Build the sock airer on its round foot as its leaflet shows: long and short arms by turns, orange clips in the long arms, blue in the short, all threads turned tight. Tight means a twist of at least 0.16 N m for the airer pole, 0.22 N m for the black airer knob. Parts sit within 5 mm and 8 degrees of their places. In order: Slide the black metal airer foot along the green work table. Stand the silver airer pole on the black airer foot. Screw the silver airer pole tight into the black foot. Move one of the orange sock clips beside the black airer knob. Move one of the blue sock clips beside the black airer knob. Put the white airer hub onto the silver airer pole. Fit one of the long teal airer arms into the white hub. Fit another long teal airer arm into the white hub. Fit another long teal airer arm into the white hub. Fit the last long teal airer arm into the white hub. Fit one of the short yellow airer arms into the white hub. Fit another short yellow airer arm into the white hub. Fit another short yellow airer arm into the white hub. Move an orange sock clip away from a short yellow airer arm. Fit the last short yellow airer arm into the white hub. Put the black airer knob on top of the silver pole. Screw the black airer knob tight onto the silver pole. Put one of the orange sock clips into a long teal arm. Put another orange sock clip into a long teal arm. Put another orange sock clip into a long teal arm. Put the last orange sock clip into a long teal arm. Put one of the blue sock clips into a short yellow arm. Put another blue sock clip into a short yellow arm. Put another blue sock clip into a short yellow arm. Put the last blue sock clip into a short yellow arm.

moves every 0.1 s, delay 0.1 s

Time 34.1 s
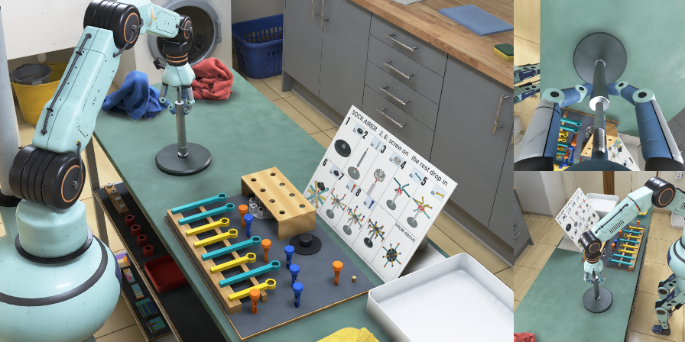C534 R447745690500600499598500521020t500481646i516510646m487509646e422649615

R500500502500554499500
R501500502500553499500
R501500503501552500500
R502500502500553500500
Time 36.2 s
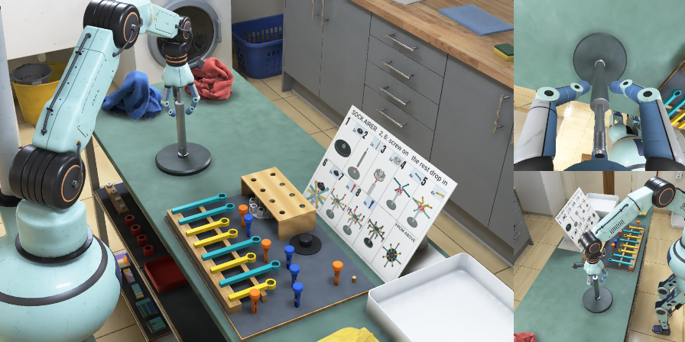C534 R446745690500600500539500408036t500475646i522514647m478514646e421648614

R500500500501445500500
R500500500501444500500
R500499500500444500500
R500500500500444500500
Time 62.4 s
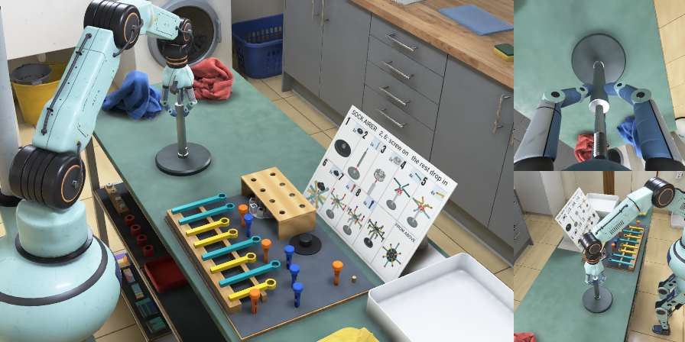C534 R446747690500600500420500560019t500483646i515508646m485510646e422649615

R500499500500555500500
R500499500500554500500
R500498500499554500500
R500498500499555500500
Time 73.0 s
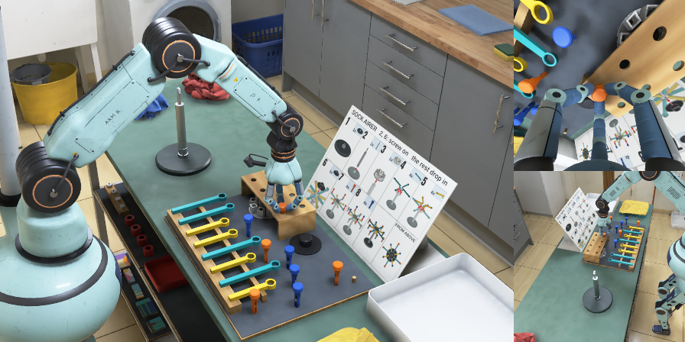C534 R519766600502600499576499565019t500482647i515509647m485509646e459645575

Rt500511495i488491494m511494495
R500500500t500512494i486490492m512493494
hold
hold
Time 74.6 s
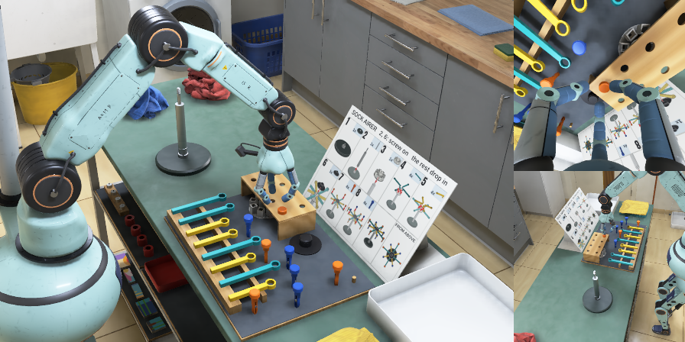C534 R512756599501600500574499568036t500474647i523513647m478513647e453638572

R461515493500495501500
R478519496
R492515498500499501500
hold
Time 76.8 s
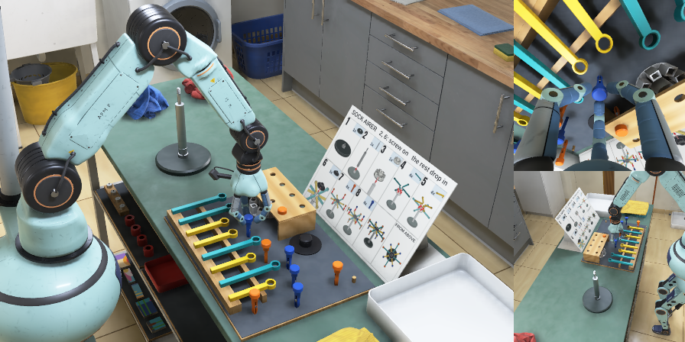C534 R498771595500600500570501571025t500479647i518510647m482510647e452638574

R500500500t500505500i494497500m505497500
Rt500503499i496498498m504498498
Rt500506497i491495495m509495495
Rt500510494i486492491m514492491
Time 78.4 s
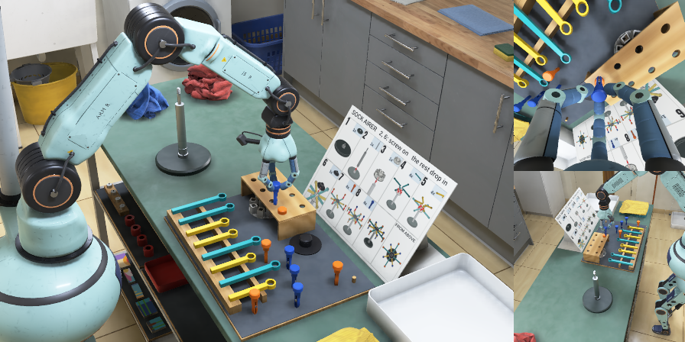C534 R518750602499600500570501571018t500482646i514508647m485509646e451636572

R538505513
R524509508
R511506504
R503502501
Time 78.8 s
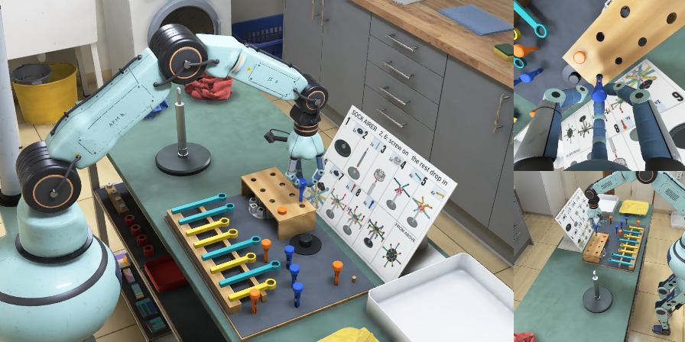C534 R533752607498600499570502571018t500482646i514508647m485509646e462649576

hold
hold
hold
R501502500502500505500
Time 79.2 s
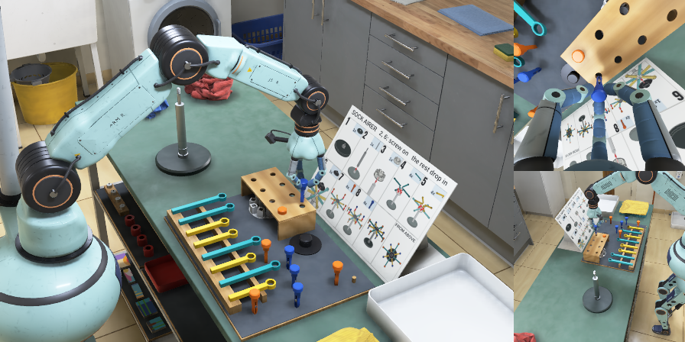C534 R533752607499600500570501571018t500482646i514508647m485509646e463650576

R502505499504500510500
R503507498504499513500
R503507498504499512500
R501509499503500507500
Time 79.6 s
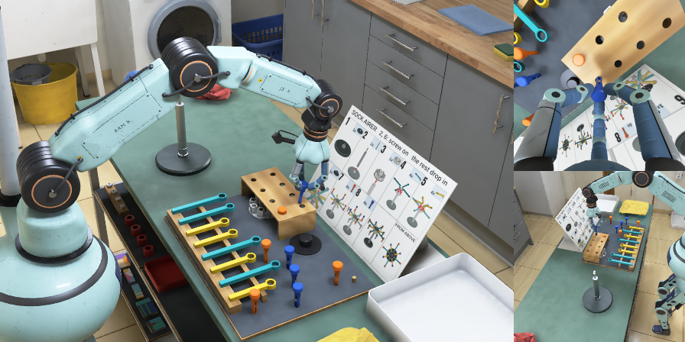C534 R533754607485599504569508572018t500482646i514508647m485509646e468656575

R500511500
R500513500
R500519501
R499524501
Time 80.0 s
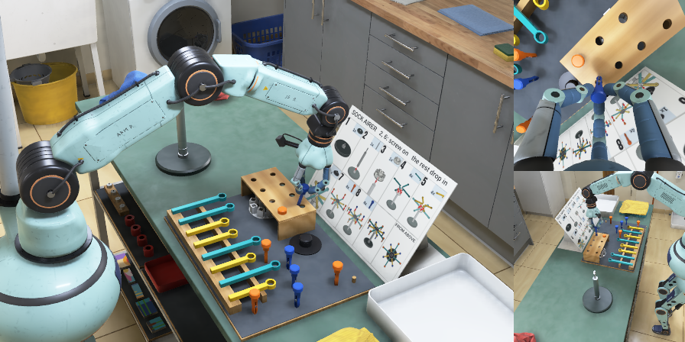C534 R534757607481598506569509572017t500482646i513507646m485509646e471661575

R500519501t500506498i494497497m507495497
R499518500t500507497i494497498m508495496
R499516500t500507497i496497498m508494495
R500508501i495497498m506495497
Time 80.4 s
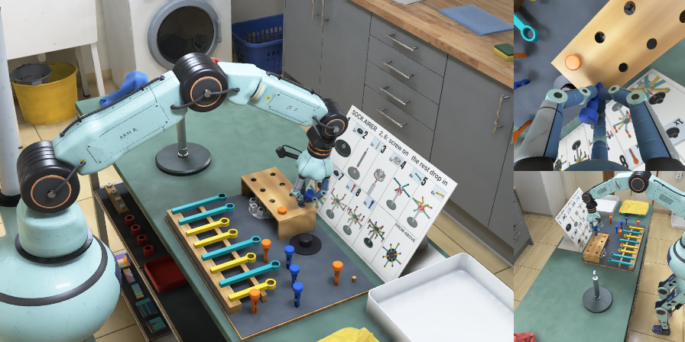C534 R534765607481598506569509572003t500488644i505503642m491506643e473665576

R499505501
Rm506494497
Rm507494496
hold
R499499501499500499500
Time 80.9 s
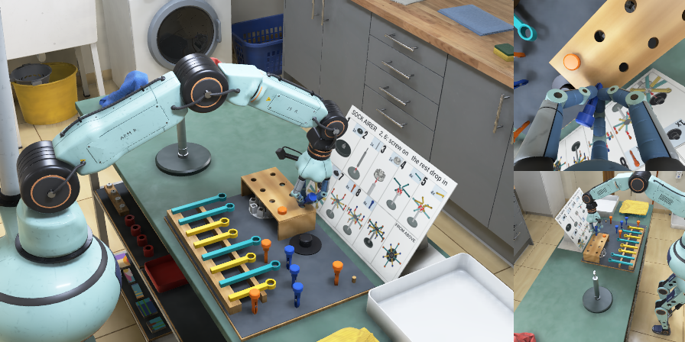C534 R534766607481598506569509572003t500488643i504503641m491506644e473666576

R498495502497501497500
R498496502493501493500
R498497502489502490500
R498499503487502489500
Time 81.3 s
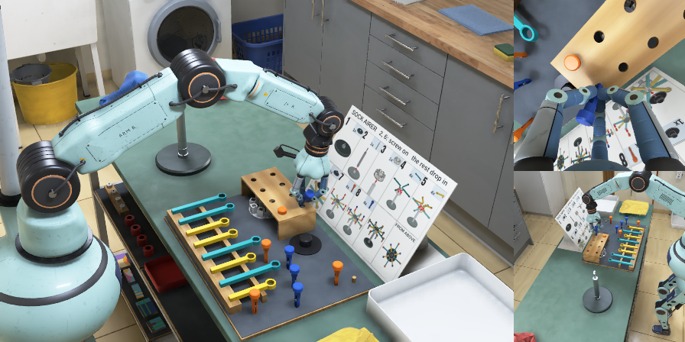C534 R533765607486599501570509571002t500488644i504502642m492506644e471663577

R498499503486502488500t500505498m505493496
R498500502486502488500
R498500502486502488500
R498501502486503488500t500507497m506493496
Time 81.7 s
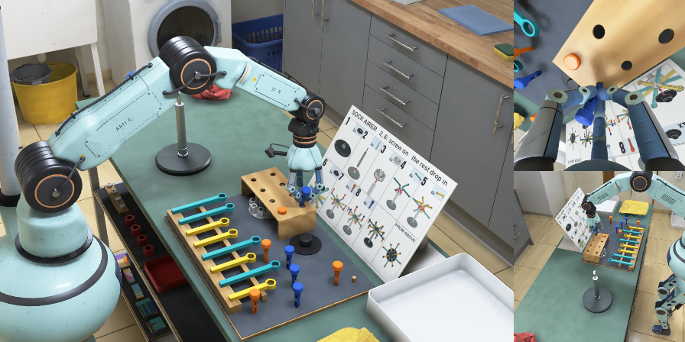C534 R533764608503598482574510567002t500487644i504502642m491505644e465658584

R498501503487503488500
R498501503487502488500
R499501503487501488500
R499501502492501492500i496497498
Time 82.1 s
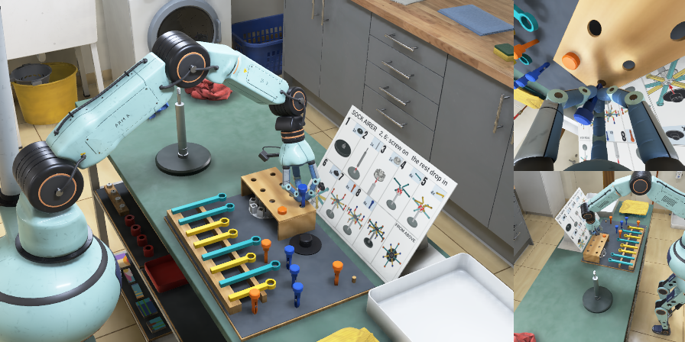C534 R533764608519591463578509562002t500488644i504502642m491505644e461659591

hold
hold
hold
hold
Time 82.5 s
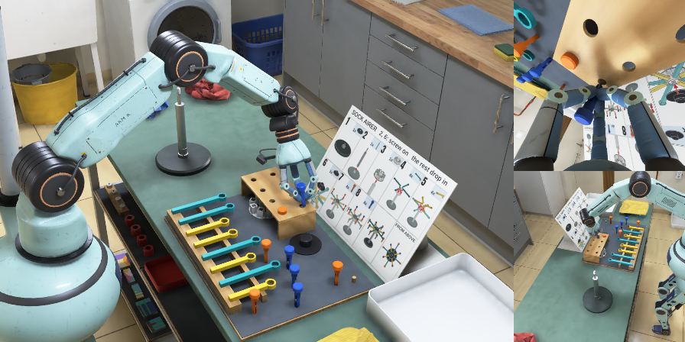C534 R533764609525587457579508561002t500488645i504502642m491505644e460660593

hold
R499500501
R498500502
R497499502i497497497m506492496
R497499502
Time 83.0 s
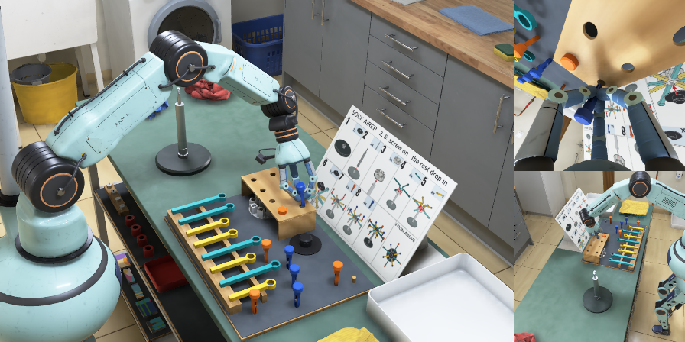C534 R532764609525587457579508561002t500488645i504502642m491505644e460660594

R499502501
R501505500
R501506500
R501506500
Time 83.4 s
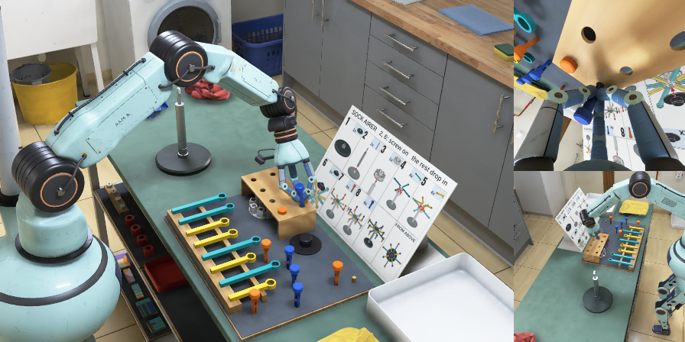C534 R532766610525587457579508561002t500487645i504501641m491504644e460660594

R501505500
R501504500
R500502500
hold
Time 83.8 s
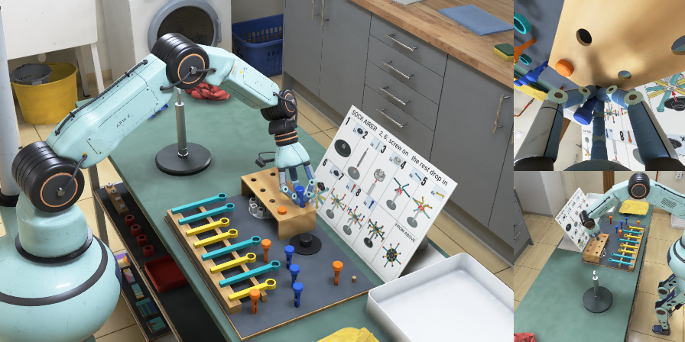C534 R532768610525587457579508561002t500487645i504501641m491504644e461662594

hold
hold
Rt499508497i498498498m506492495
hold
hold
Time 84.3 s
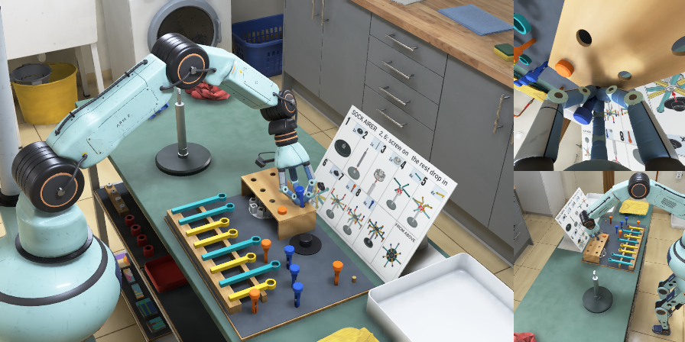C534 R532768610525587457579508561002t500487645i504501641m491504644e461662594

Rt500504498i499499500m503495498
Rt500500499i499500500m500499500
Rt500498499i502501500m498501500
Rt500496500i504502500m497502500
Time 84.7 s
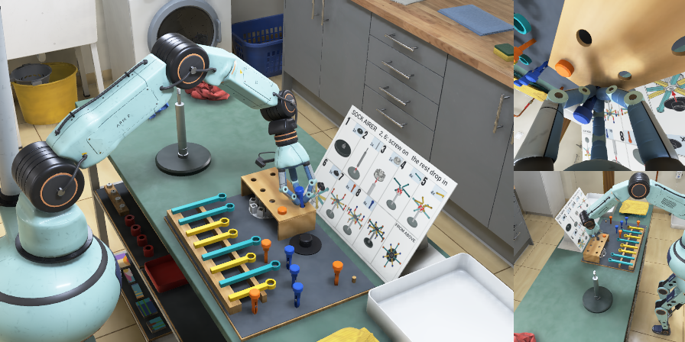C534 R532768610525587457579508561003t500486645i504501642m490505645e461662594

R500499500t500491500i512507502m491505500
R500498500t500488501i514509504m489507501
R500497500t500492501i513509504m491506502
R500497500i509506503
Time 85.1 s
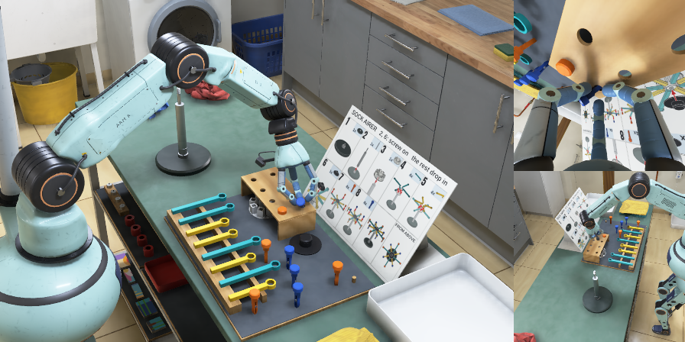C534 R532767610525587457579508561025t500476646i515508644m482510645e460661594

R500497500i506504502
R500497500i505504502
R500497500m499501500
R500497500i501501500
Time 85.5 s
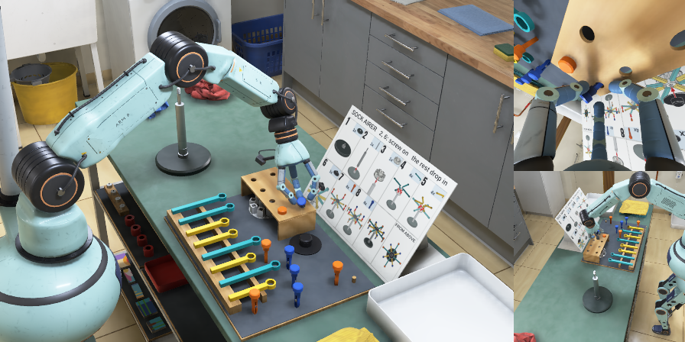C534 R532765610525587457579508561035t500474646i522513647m479512646e460661594

hold
R500499500
hold
hold
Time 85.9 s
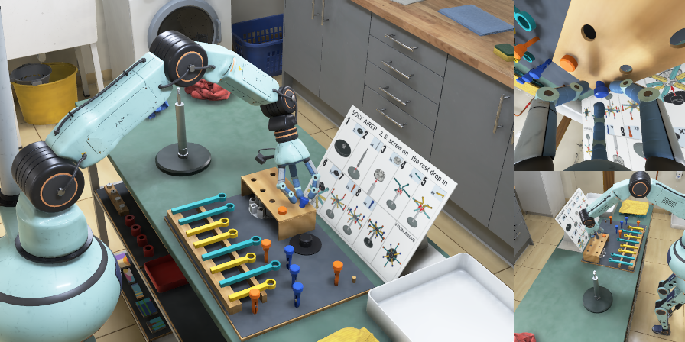C534 R532765610525587457579508561036t500474646i522513646m478513646e460660594

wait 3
R500491500
R500482500
R500474500
R500470500
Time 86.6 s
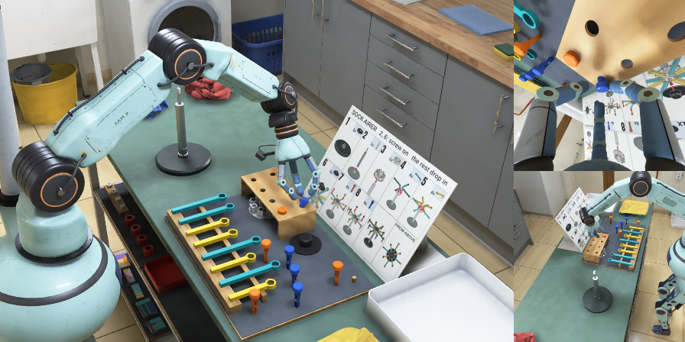C534 R532761610525587457579508561036t500474646i522513646m478513646e459658593

R500471500
R500479499
R500489500
hold
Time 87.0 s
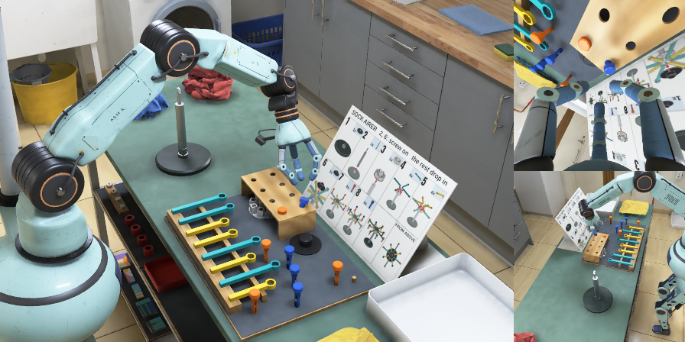C534 R532749610525587457579507561036t500474646i522513646m478513646e456652591

hold
hold
B500501500
B500503500
B500507500
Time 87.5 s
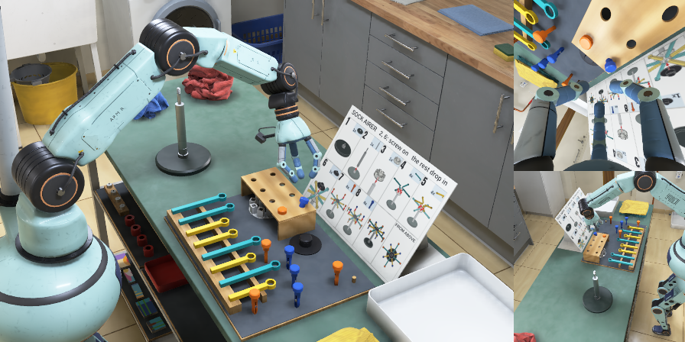C534 R532748610525587457579508561036t500474646i522513646m478513646e456652591

B500511500
B500514500
B500517500
B500520500
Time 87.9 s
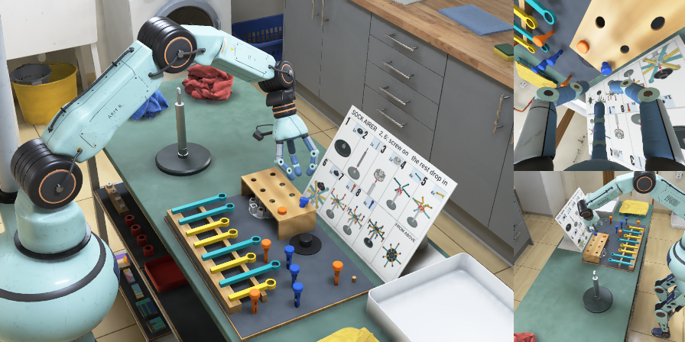C534 R530748614525587457579508561036t500474646i522513646m478513646e454652595

B500523500
B500526500
B500529500
B500532501
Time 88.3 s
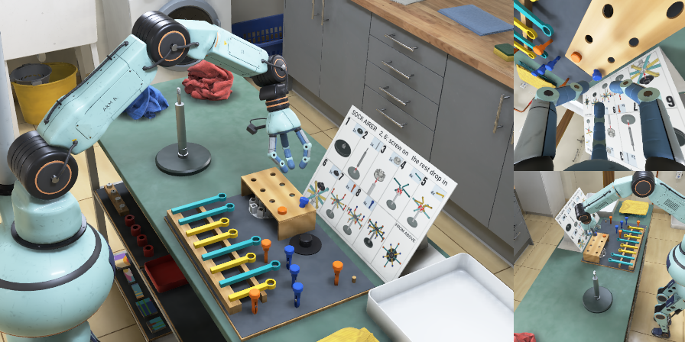C534 R526748622525587457579508561036t500474646i522513646m478513646e449652603

B500534501
B499535500
B499536500
B500537500
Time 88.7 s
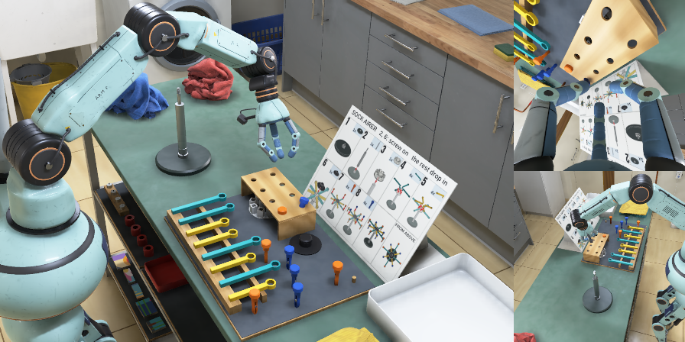C534 R519749636525587457579508561036t500474646i522513646m478513646e442652617

B500538500
B500538500
B500539500
B500538500
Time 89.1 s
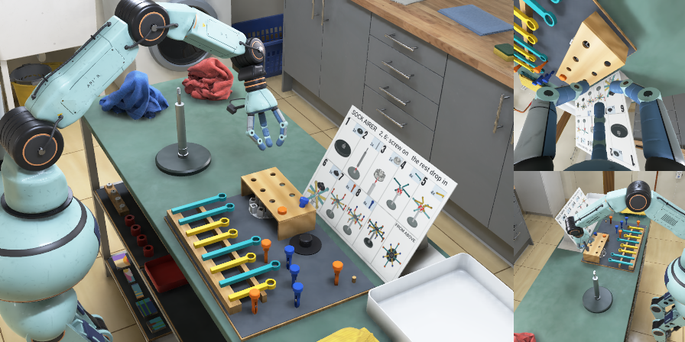C534 R511748650525587457579508561036t500474646i522513646m478513646e435652631

B500537500
B500537501
B500536501
B500534500
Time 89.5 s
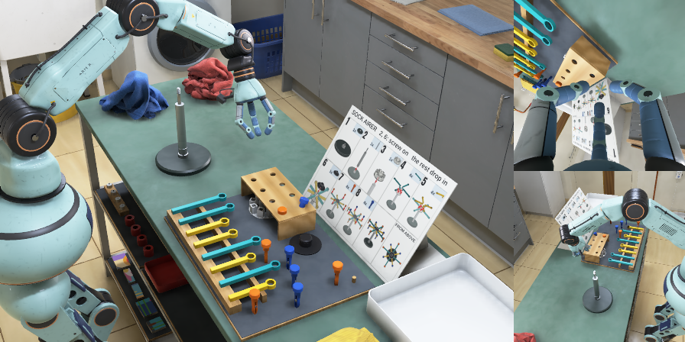C534 R503748665525587457579508561036t500474646i522513646m478513646e427652646

B500532500
B500530500
B500527500
B499524500
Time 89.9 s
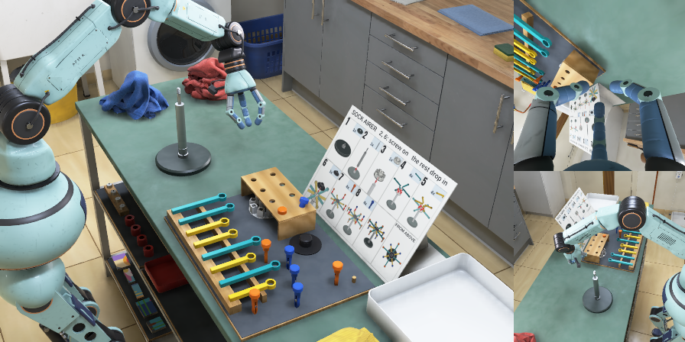C534 R497748678525587457579508561036t500474646i522513646m478513646e420652659

B499522500
R500499499 B500519500
B500516500
B500513500
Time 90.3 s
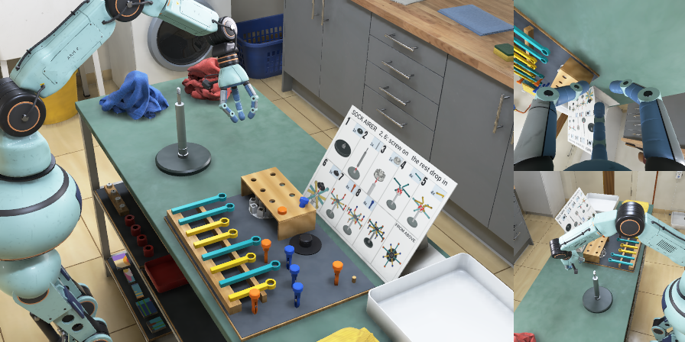C534 R492748686525587457579508561036t500474646i522513646m478513646e416652667

B500509500
B500505500
hold
hold
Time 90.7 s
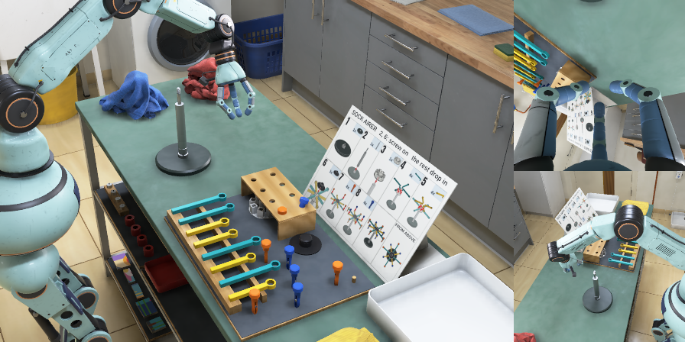C534 R490748690525587457579508561036t500474646i522513646m478513646e414652671

hold
hold
hold
Rt500493500i497498500m503499500
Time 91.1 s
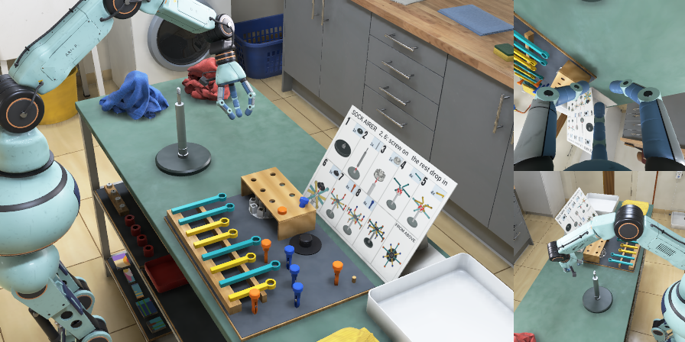C534 R490748690525587457579508561036t500474646i522513646m478513646e414652671

Rt500490502
Rt500490502m502499500
Rt500490501
Rt500490501
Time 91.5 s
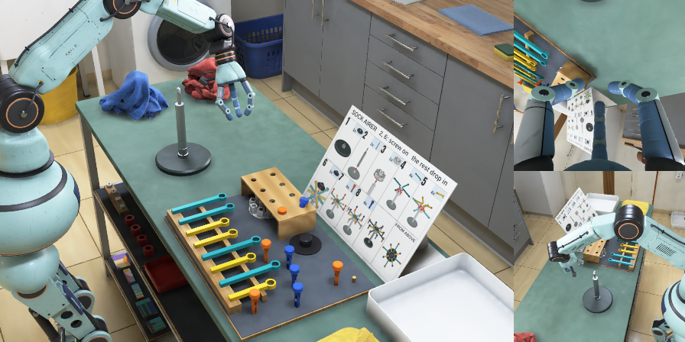C534 R490748690525587457579508561038t500465648i520512646m480512646e414652671

Rt500490500
Rt500490500
Rt500489500
Rt500489499
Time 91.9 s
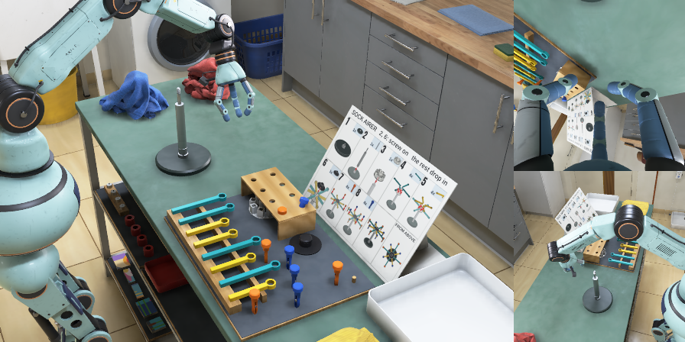C534 R490748690525587457579508561046t500453648i519511646m480512646e414652671

Rt500489499
Rt500489499
Rt500489498
R500500498501502500500t500471491
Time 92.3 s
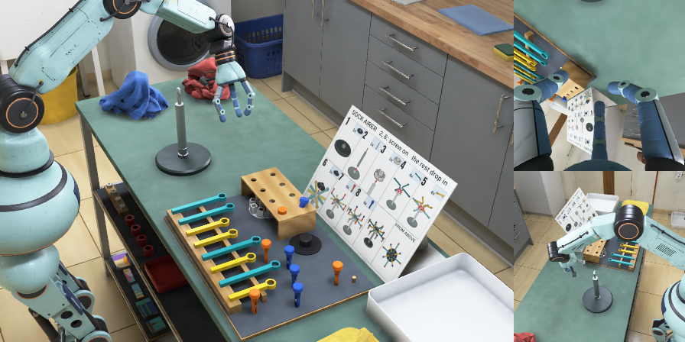C534 R490748690525587457579508561055t500440648i519511646m480512646e414652671

R501502490507511499500t500473491
R502504479514523498500t500479492
R502506468519534497500t500488495
R503507461523543497500t500492497
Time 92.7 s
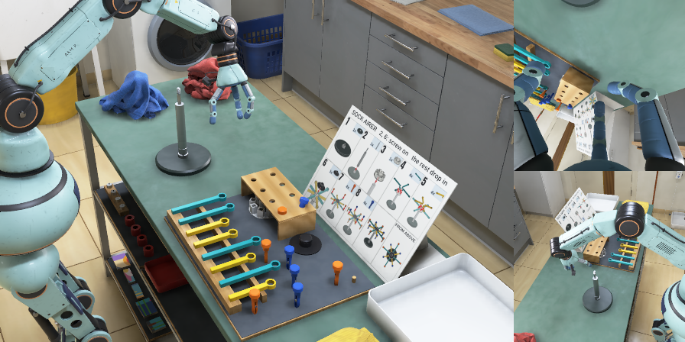C534 R490749686520590462588501547074t500411639i519511646m480512646e415650667

R503507459524547497500t500493497
R502507459522548497500t500493497
R502508459520550498500t500493497
R502508459520551498500t500493497
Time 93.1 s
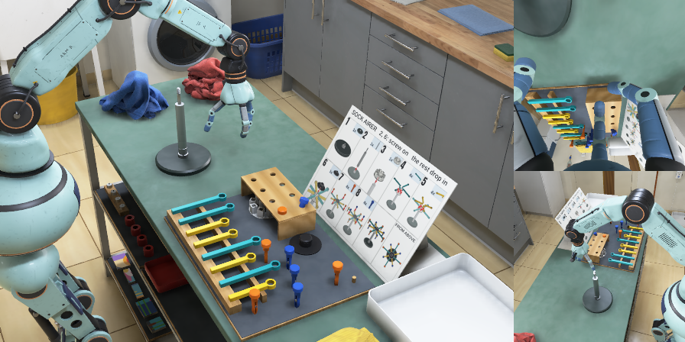C534 R491753669506599487597491478079t500403636i519511646m480512646e418644651

R502508460518551499500t500493496
R501507459517552500500t500493495
R501508459516552500500t500493495
R501509459515553500500t500494495
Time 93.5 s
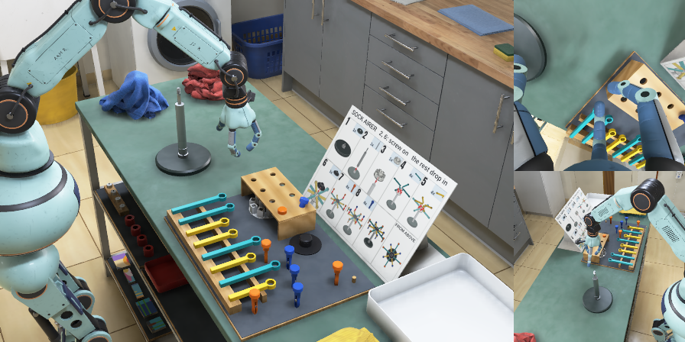C534 R492756652507599510551505414085t500394631i519511646m480512646e419641637

R501509460515553501500t500494495
R500508461514552501500t500494495
R500508461513552501500
R500510462513551501500t500495495
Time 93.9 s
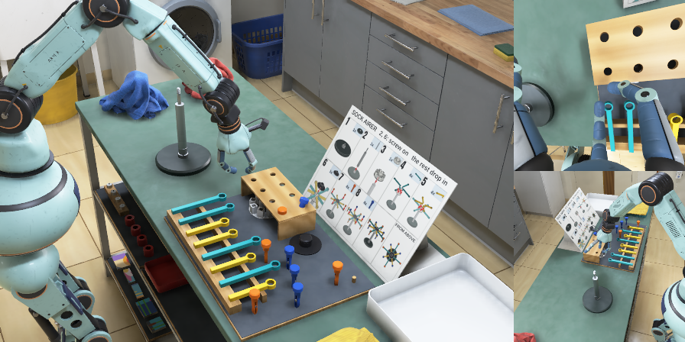C534 R492760634520595522473527407090t500388627i519511646m480512646e418639625

R500516468511545501500
R500522474509537501500
R501526485504521501500
R501526494
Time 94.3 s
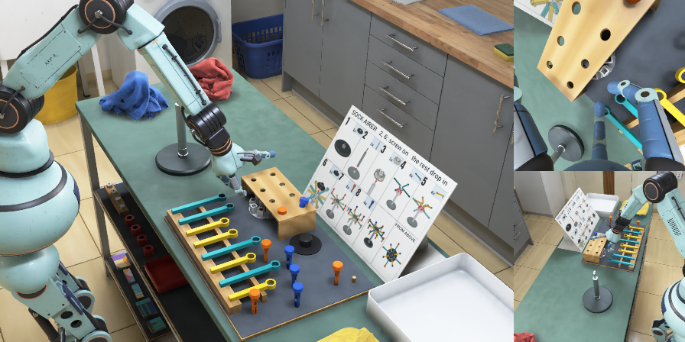C534 R493767620534592520422539452092t500384623i519511646m480512646e419640618

R501516499
R500505500500500499500
hold
hold
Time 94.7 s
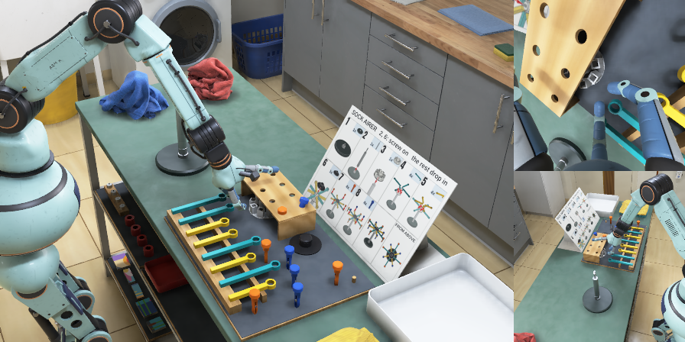C534 R493774618534592518419539457092t500384623i519511646m480512646e423645617

hold
R507509503500501500500
R514516505500503500500
R516516506
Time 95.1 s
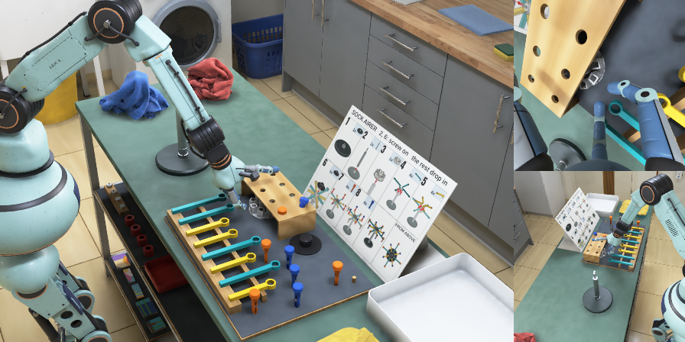C534 R494775619535592518418539457092t500384623i519511646m480512646e424646618

R514511506500501500500
R507506504
hold
hold
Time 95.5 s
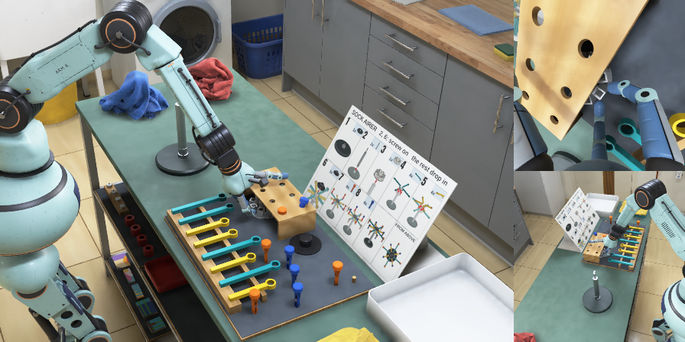C534 R499781621535592517417539459092t500384623i519511646m480512646e428652619

R501500500
R503501501
R504501502
R503501502
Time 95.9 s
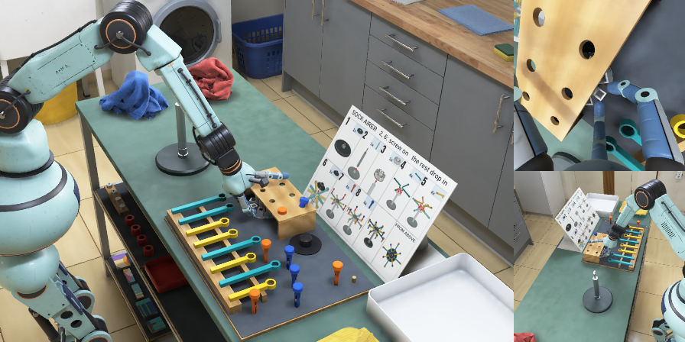C534 R500781621535592517417539459092t500383623i519511646m480512646e429652619

R502501501
Rm500499500
Rm500499501
Ri501500501m500498501
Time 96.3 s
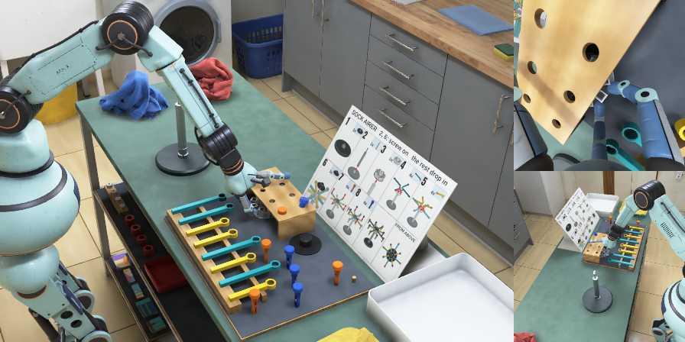C534 R501781622535592517417539459092t500383623i519511646m480512646e429653619

Ri493495500m508494501
hold
Ri493496500m510495500
Ri495498499m507497498
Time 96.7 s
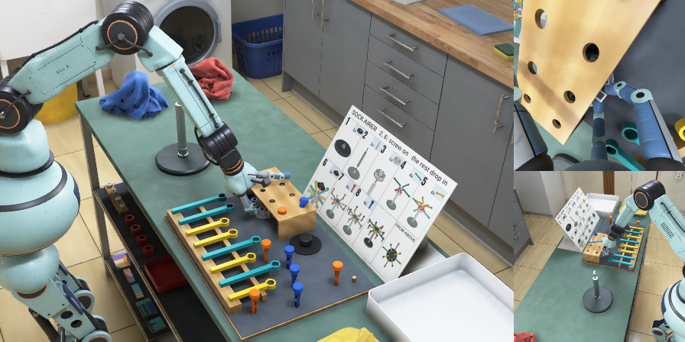C534 R501781621535592517417539459085t500383623i515508647m485507648e429653619

Ri493498499m508498496
Ri489497497m510498494
Ri486497496m510500494
Ri484497494
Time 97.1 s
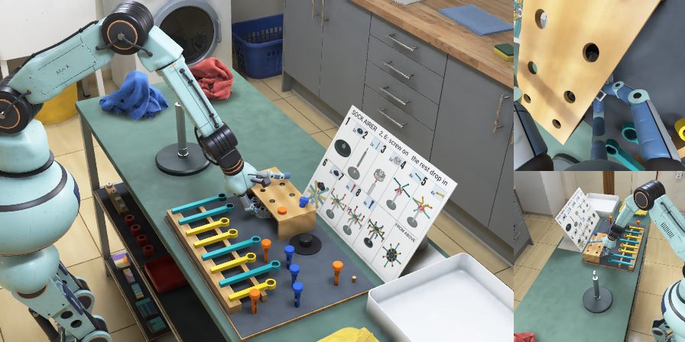C534 R501781621535592517417539459083t500383623i514507648m486506647e429653619

Ri483497492m513501493
Ri483498491m516500492
hold
hold
